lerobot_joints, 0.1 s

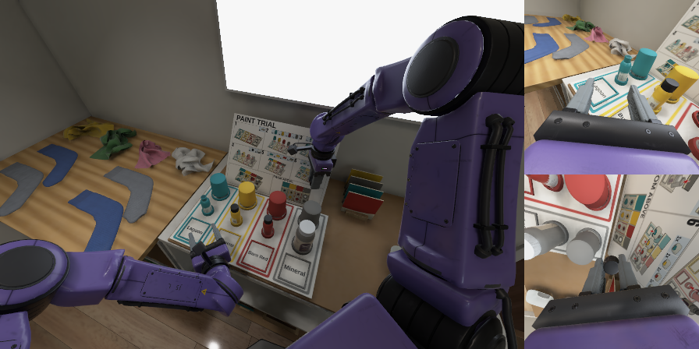R joints 151 18 -18 105 3 -50 112, 460 -423 166, 0 0 -100, 90 -43 0, 26. L joints 95 -3 47 108 -125 -119 -3, 491 -30 102, 97 -2 -24, -2 -100 0, 61. Torso joints 760. Base. Camera 121 -39 679, 63 -33 -70, -47 -88 0
{"right_j1.pos": 151.4, "right_j2.pos": 18.1, "right_j3.pos": -17.6, "right_j4.pos": 105.0, "right_j5.pos": 2.9, "right_j6.pos": -49.6, "right_j7.pos": 111.8, "right_grip.pos": 28, "left_j1.pos": 95.3, "left_j2.pos": -3.0, "left_j3.pos": 47.2, "left_j4.pos": 108.5, "left_j5.pos": -124.5, "left_j6.pos": -118.7, "left_j7.pos": -3.4, "left_grip.pos": 64, "t1.pos": 759.9, "forward.pos": 0.0, "left.pos": 0.0, "turn_left.pos": 0.0}

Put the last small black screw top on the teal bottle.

{"right_j1.pos": 148.2, "right_j2.pos": 14.4, "right_j3.pos": -9.3, "right_j4.pos": 103.7, "right_j5.pos": 2.3, "right_j6.pos": -49.8, "right_j7.pos": 110.4, "right_grip.pos": 17, "left_j1.pos": 94.8, "left_j2.pos": -7.2, "left_j3.pos": 43.8, "left_j4.pos": 95.5, "left_j5.pos": -133.1, "left_j6.pos": -101.6, "left_j7.pos": -11.5, "left_grip.pos": 64, "t1.pos": 761.8, "forward.pos": 0.0, "left.pos": 0.0, "turn_left.pos": 0.0}
